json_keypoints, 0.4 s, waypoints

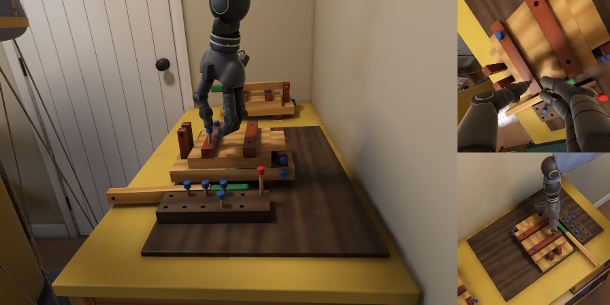R 673 -298 169, -16 22 -96, 59 -76 -27, 23, tips 0 -23 176, 15 22 178, -15 22 178. Base. Camera 606 -980 394, 12 91 -40, 98 -17 -8
{"arm": {"points": [692.4, -324.0, 284.3, 660.5, -281.1, 174.7, 685.8, -314.0, 163.0], "thumb": [0.0, -23.2, 176.2], "index": [15.2, 22.3, 178.0], "middle": [-15.2, 22.5, 178.1]}, "base": [0.0, 0.0, 0.000]}

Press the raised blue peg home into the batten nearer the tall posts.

{"arm": {"points": [690.5, -323.9, 268.3, 659.9, -282.4, 157.8, 685.4, -316.1, 146.7], "thumb": [0.0, -23.4, 176.4], "index": [15.2, 22.5, 178.5], "middle": [-15.2, 22.5, 178.5]}}
